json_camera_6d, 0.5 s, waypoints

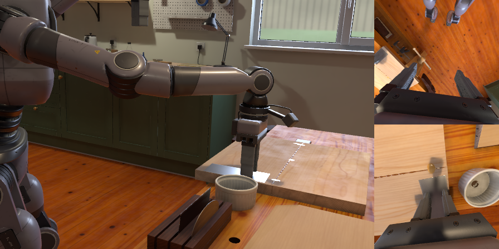R 147 104 896, -5 97 22, -41 18 -89, 29. L -148 -319 1178, -4 97 24, -33 -24 91, 94. Camera 352, 4 -97 -24
{"right": {"position": [0.147, 0.104, 0.896], "rotation": [0.912, 0.135, -0.387, -0.407, 0.184, -0.895], "gripper": 0.029}, "left": {"position": [-0.148, -0.319, 1.178], "rotation": [-0.944, 0.043, -0.326, -0.327, -0.237, 0.915], "gripper": 0.094}}

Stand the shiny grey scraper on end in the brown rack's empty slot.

{"right": {"position": [0.147, 0.112, 0.898], "rotation": [0.913, 0.132, -0.387, -0.406, 0.186, -0.895], "gripper": 0.029}, "left": {"position": [-0.148, -0.319, 1.178], "rotation": [-0.944, 0.043, -0.326, -0.327, -0.237, 0.915], "gripper": 0.094}}
